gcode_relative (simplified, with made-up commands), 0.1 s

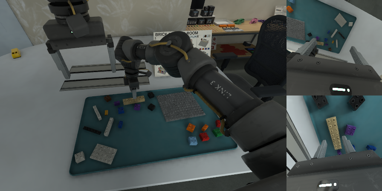R 667 -102 69, 0 0 -100, -100 0 0, 50. L 455 42 382, 0 0 -100, 0 100 0, 110. Base. Camera 130 -21 581, 69 -18 -70, -25 -97 0

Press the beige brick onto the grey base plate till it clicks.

T1 G91 G1 X-0.3 Y0.0 Z-8.6 A0.0 B0.1 C-0.2 S47.4
